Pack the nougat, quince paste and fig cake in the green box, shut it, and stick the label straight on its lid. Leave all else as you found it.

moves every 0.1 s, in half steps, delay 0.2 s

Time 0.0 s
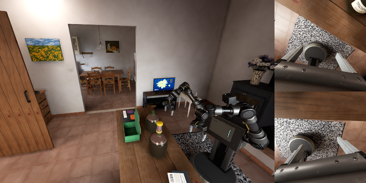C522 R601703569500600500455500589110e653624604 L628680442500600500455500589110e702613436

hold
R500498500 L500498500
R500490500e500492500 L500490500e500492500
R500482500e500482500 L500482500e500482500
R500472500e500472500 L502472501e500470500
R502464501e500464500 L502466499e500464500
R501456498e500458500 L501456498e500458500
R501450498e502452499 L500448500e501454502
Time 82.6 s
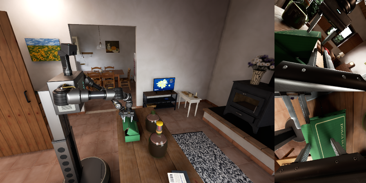C522 R474695512491600498598510519068e459593465 L461697530519500402418444484034e397642594

L512512508532502491527
L515514500541504489500
L516516501550506486500
L516520501559510484500
L515520505561512485500
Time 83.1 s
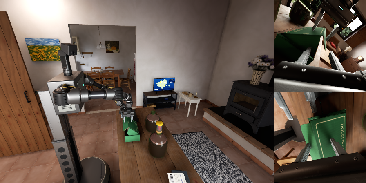C522 R474696512491600498598510518068e459593465 L463700533518524405414456473060e402630602

L513518506563514485500e560412503
L513518506562518487500
L514516508562520489500
L514514508557520492500
L514512508550518494500e549458456
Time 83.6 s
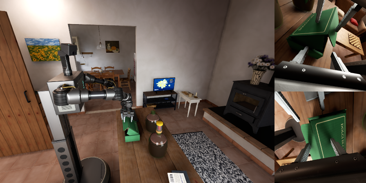C522 R474696512491600498598510518068e459593465 L467705534514568428406485468075e416609601

L515510506540516497500e541474454
L513508504532514499500e531484459
L516508503523510499500e523494465
L516506501515506500500e514502473
hold
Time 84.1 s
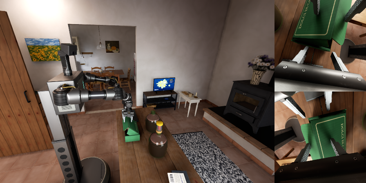C522 R474696512491600498598510518068e459593465 L471708536508590458402500480075e425602591

L502502499502500501500
hold
hold
hold
hold
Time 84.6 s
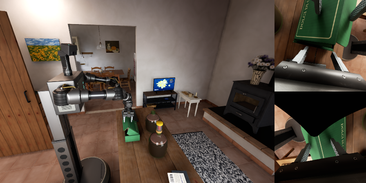C522 R474696512491600498598510518068e459593465 L472708536508591460402500481075e426603589

L502500501
L502502501
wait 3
L508508494500502500500
L516518490500504500500
L514522489
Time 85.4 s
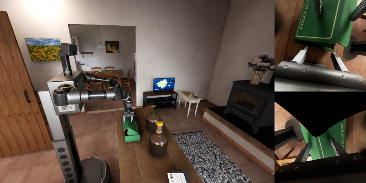C522 R474696512491600498598510518068e459593465 L473709536507591460402500482075e427604588

L508518494
L502516499
R500502500500500500493 L502514499
R502504501500502500500 L502514501
R506508500500504500485
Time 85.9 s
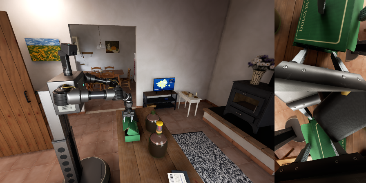C522 R474695512491600498598510518068e459593465 L474713534507591460401500483075e428607584

R512512502500504494500
R516512503502502486497
R516512503503500484500
R516510503502500486500
R514508502
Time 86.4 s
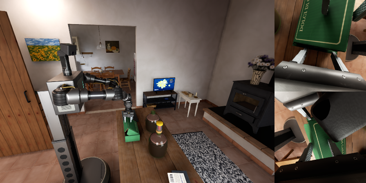C522 R475696512496600499599504516051e459593464 L474713534507591459401500483075e428607584

R512506502501500496500
hold
hold
R504510499500500492500
R502516501503500484500
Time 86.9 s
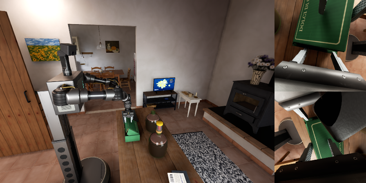C522 R476697512500600500599500517051e460593464 L474713534507591459401500483075e428607584

R498524499504500478500e506522481
R496528499504500472500e504532480
R496532499505500470500e500532487
R496530499505500470515
R492524498504500478500
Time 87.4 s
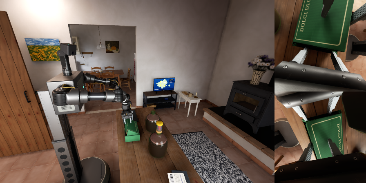C522 R474701512516599502597484517051e460598461 L474713534507591459401500483075e428607584

R484516497503500489500
R475508494501500498500
R466504494498500506500
R468516495499500504500
R478532498501500498500
